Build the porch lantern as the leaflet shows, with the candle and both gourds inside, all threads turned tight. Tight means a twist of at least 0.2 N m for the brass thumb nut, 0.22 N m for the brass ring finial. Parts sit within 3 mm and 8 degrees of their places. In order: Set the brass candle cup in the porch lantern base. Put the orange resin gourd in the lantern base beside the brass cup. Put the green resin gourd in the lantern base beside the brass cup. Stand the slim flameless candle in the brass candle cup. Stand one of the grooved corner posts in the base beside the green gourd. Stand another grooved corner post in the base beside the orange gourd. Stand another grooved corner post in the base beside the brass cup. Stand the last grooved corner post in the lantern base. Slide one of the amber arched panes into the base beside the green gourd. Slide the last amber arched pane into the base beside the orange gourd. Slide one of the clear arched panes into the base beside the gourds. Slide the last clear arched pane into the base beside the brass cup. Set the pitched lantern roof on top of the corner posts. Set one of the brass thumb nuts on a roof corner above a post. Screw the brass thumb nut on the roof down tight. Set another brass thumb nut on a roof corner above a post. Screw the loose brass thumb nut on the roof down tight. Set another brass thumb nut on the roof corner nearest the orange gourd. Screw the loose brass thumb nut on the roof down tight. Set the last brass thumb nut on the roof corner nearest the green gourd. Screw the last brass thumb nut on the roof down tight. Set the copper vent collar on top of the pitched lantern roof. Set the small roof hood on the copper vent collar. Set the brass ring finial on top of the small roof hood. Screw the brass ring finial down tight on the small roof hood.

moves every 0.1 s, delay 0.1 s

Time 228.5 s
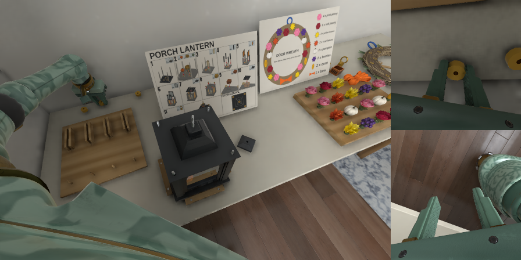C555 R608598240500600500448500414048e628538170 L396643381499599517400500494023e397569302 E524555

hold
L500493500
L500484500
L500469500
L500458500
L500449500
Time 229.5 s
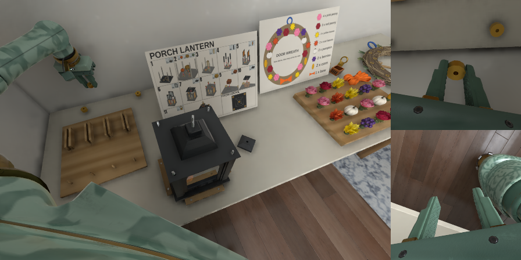C555 R608598240500600500448500414048e628538170 L396614381499598518400500493023e389557300 E524555

L500442501
L500442501
L500442501
L501441500
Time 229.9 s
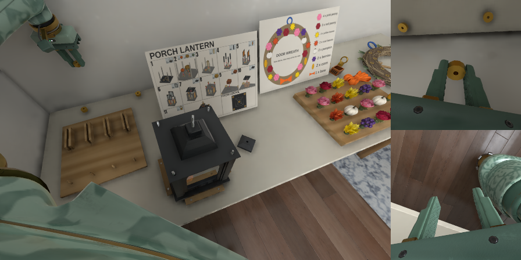C555 R608598240500600500448500414048e628538170 L396593381499598518400500493023e388549301 E524555

L502443499
L505447496499501500500
L511454492499502500500
L522468484500504500500
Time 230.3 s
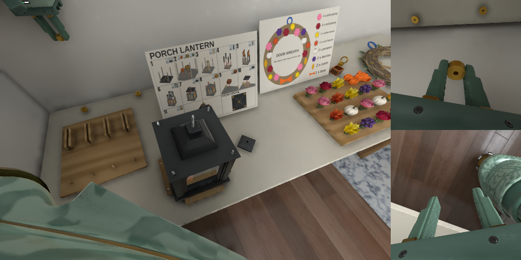C555 R608598240500600500448500414048e628538170 L396569381499598518400500493023e391543306 E524555

L531481475500506500500
L539491468499508500500
L544497464498509499500
L546500463498509499500
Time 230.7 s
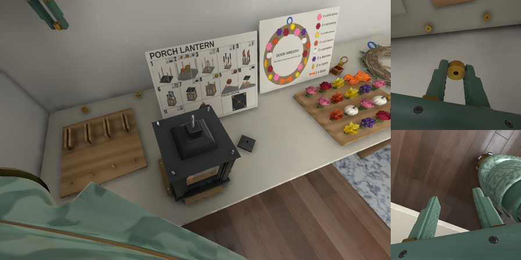C555 R608598240500600500448500414048e629538170 L408558372499598518400499501023e388539302 E524555

L546500462499509499500
L546500462499510499500
L545499463499510499500
L545499463498509499500
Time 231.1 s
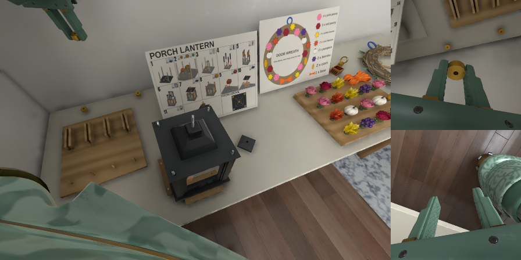C555 R608598240500600500448500414048e628538170 L427558356502598518401499515023e385538299 E524555

L546500463498509499500
L546500463499509499500
L546499463500509499500
L547499462499510499500e517492518
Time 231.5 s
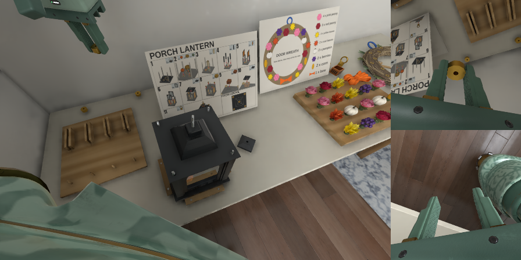C555 R608598240500600500448500414048e628538170 L446558341504598517404499527023e387537302 E524555

L546500462499510499500e520488519
L545501463499509499500e526490522
L543503464500509499500e529493523
L535513471500507499500e523495517
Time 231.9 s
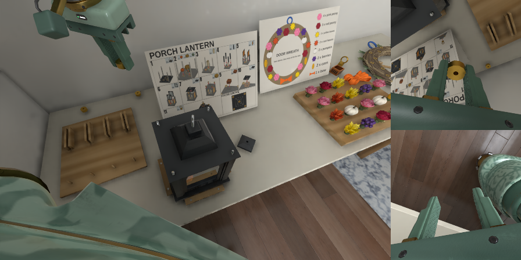C555 R608598239500600500448500414048e628538170 L465558326507598516408500539023e396533310 E524555

L526524479499505499500e516505512
L515534487499503499500
R500499500 L507539494
L502541497
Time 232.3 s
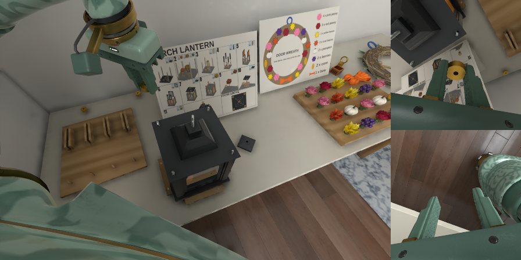C555 R608598239500600500448500414048e628538170 L476567317508598516411500546023e403535315 E524555

L500538499
L500530499
L500521499
L500510499
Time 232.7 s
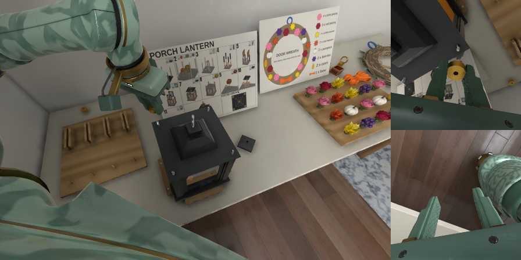C555 R608598239500600500448500414048e628538170 L476583317508598515411500546023e402545314 E524555

hold
hold
L500500500
L500502500
L500504500
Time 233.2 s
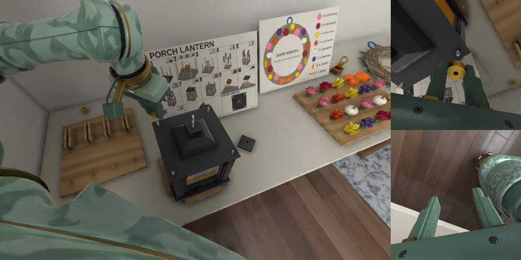C555 R608598239500600500448500414048e628538170 L476585317508598516411500546023e401546314 E524555

L499505499
L499506499
L499506499
L499505500
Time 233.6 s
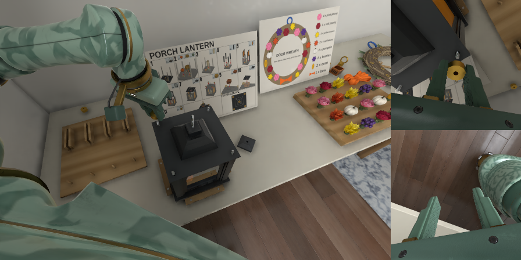C555 R608598239500600500448500414048e628538170 L476587317508598515411500546023e401547313 E524555

L500505500
L500506500
L500506499
L499505499
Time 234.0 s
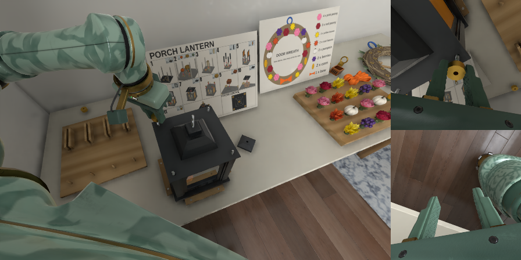C555 R608598239500600500448500414048e628538170 L476590317508598515411500546023e401549313 E524555

L499505499
L499505500
L500506500e501507499
L500506500
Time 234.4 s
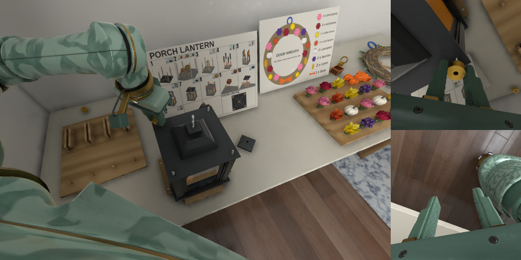C555 R608598239500600500448500414048e628538170 L476592317508598516411500546023e400550312 E524555

L500505500
L500504500
hold
hold
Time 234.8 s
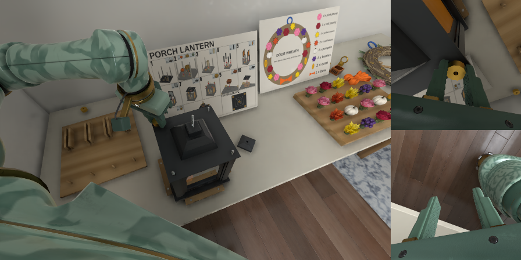C555 R608597239500600500448500414048e628538170 L476595317508598516411500546023e400552312 E524555

L500501500500500500513
hold
hold
hold
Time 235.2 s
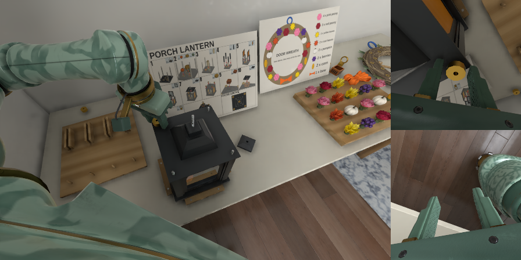C555 R608598239500600500448500414048e628538170 L476595317508598516411500546036e400552312 E524555

hold
L500499499498500501500
L499499499496500502500
L499500500493501504500
L500500500491500505500
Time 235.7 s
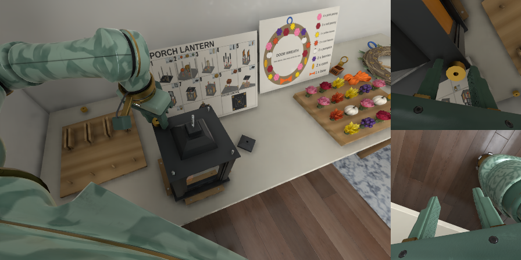C555 R608597239500600500448500414048e628538170 L476595316507599513411500546036e401552312 E524555

L500500499491500505500
L499500499493500504500
L499500499
hold
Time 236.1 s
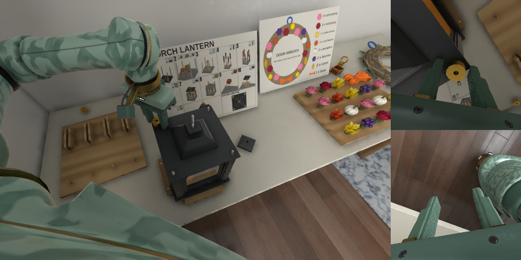C555 R608598239500600500448500414048e628538170 L476595316500600501412500547036e404551315 E524555

hold
L500499500500500500476
hold
hold
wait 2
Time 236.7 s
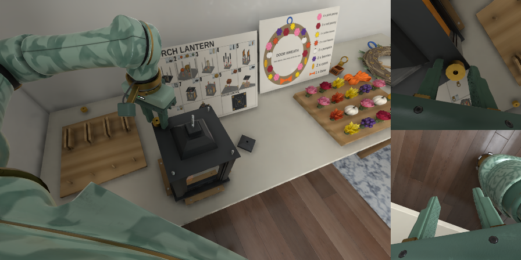C555 R608597239500600500448500414048e628538170 L476595316499600500412500547036e405551315 E524555

hold
hold
L499501500
hold
hold
L500500500
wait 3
L499500500500514500504
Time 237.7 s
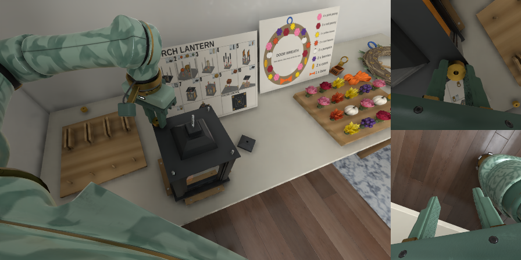C555 R608597239500600500448500414048e628538170 L476595316500600500412500547023e405551315 E524555

L499501500500530499500
L499501500501543499500
L499501501501551499500
L499501501500555499500e503513498
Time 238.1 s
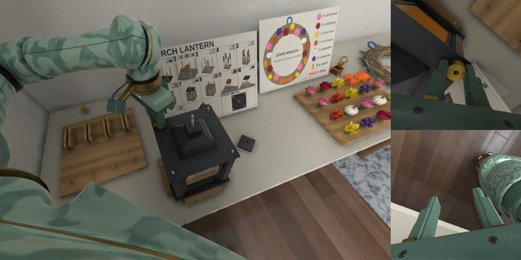C555 R608598239500600500448500414048e628538170 L476595316500600500434500575023e405552315 E524555

L499501501500555500500
L499501501501556499500
L499501501501556499500e502515496
L499501501501556499500
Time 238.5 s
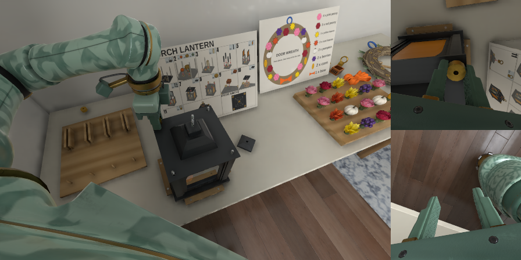C555 R608597239500600500448500414048e628538170 L476595316500600500507500600023e406557314 E524555

L499501501501556499500
L499501502501556499500
L499501502501555499500
L499501502501555499500e501505499
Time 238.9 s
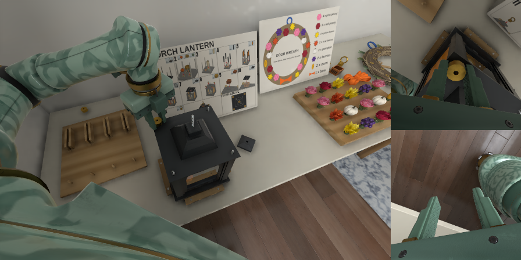C555 R608598240500600500448500414048e628538170 L476595316500600500570500571023e407563313 E524555

L500501502501555499500e499500500
L500501502501556499500e499499500
L500501502500556498500e499502499
L500501502500556498500e499503498
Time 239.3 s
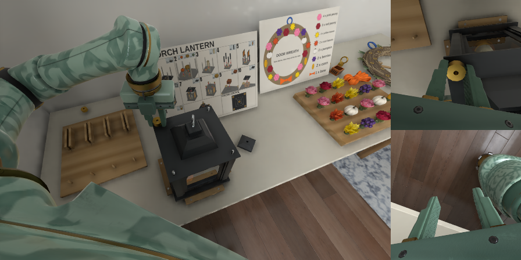C555 R608598240500600500448500414048e628538170 L476595316500600500600500490023e408563313 E524555

L500501502501556498500e499502498
L500501502501556498500e499499499
L501501501501555499500
L501501501500556499500e500501500
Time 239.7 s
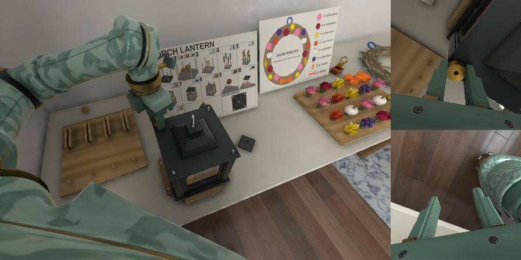C555 R608598240500600500448500414048e628538170 L476595316500600500562500422023e407563313 E524555

L501501501500556498500e499500499
L501501501500556498500e499501499
L501501501500555499500
L501501500500556499500
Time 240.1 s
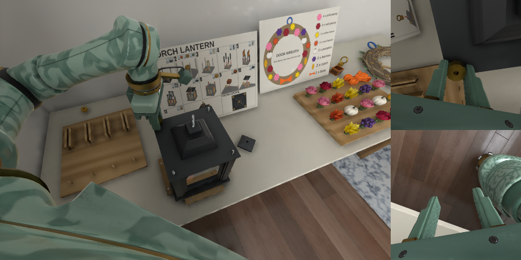C555 R608598240500600500448500414048e628538170 L476595316500600500487500401023e407563313 E524555

L500501500500554499500
L500501500500544499500
L500501500500531499513
L500501500500517499500
